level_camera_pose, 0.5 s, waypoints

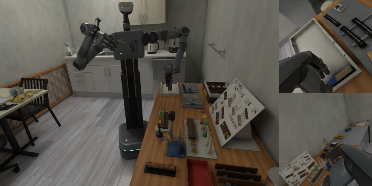R -164 114 1058, 82 55 16, 17 2 -98, 96, tips 17 -13 122, 29 106 123, 6 107 125, -18 107 121. L 258 602 1402, -6 89 -44, -13 -45 -88, 22, tips 16 -27 124, 25 -66 125, 6 -66 124, -13 -40 66. Base. Camera 662, -3 41 91, 100 6 0
R459529514582555516517502402096t500500500i500500500m500500500r500500500 L565651600494589456487455412022t500500500i500500500m500500500r500500500 B500500500

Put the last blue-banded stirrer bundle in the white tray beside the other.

L575647584515596475485477404025t501501500i500499500m500498500
